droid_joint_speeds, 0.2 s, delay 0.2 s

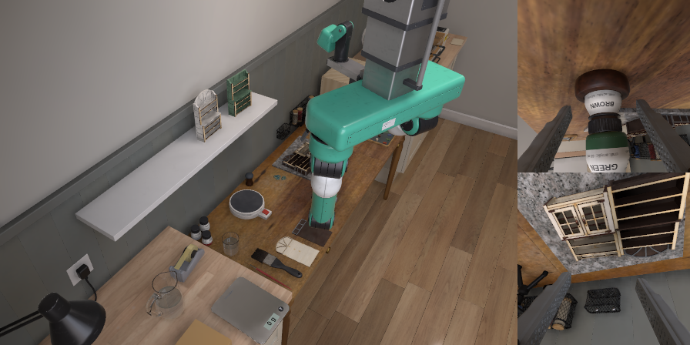R joints 6 51 29 0 -52 -6, 599 -265 164, 48 -5 -87, 1 100 -5, 80. L joints -47 5 66 -1 -21 1, 311 -127 40, 52 -54 -66, 72 69 0, 80. Torso joints 444. Base. Camera -696 928 1395, 63 -43 -65, -56 -83 0

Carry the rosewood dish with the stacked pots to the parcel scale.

[0.00, 0.01, -0.01, 0.00, 0.00, 0.00, 0.00, 0.00, 0.03, -0.07, 0.00, 0.04, 0.00, 0.00, 0.000, 0.000, 0.000, 0.00]
